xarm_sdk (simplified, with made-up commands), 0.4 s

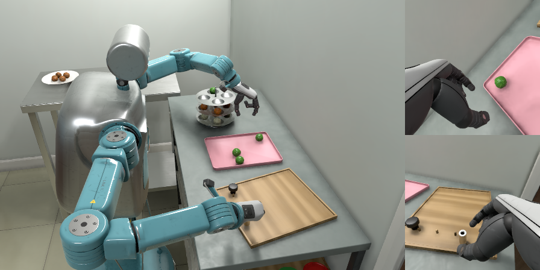R 429 -369 80, 0 61 -79, 100 0 0, 25, tips 15 19 124, 15 75 126, 6 43 74. L 580 148 110, -1 0 -100, -99 13 1, 31, tips 15 -15 124, 15 -78 125, 6 -44 74. Base. Camera 211 -1045 793, 13 83 -54, 99 -16 -2
right.set_servo_cartesian([429.0, -368.6, 79.6, 179.9, -37.9, 89.8])
right.set_gripper_position(225)
right.move_thumb(14.6, 18.9, 124.3)
right.move_index(14.9, 75.5, 125.7)
right.move_middle(5.9, 43.1, 74.0)
left.set_servo_cartesian([580.3, 148.2, 109.7, 179.3, 0.2, -97.6])
left.set_gripper_position(276)
left.move_thumb(15.3, -15.0, 123.9)
left.move_index(15.1, -78.5, 125.4)
left.move_middle(5.8, -43.9, 74.3)
base.move(0.0, 0.0, 0.0)

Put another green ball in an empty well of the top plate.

right.set_servo_cartesian([429.1, -368.6, 80.2, 179.8, -38.0, 89.9])
right.move_thumb(14.5, 18.7, 124.3)
right.move_index(14.8, 75.4, 125.8)
right.move_middle(5.9, 43.2, 73.8)
left.set_servo_cartesian([615.4, 99.2, 71.8, 180.0, 0.0, -99.8])
left.move_thumb(15.5, -14.7, 123.9)
left.move_index(15.1, -78.4, 125.4)
left.move_middle(5.7, -43.9, 74.5)
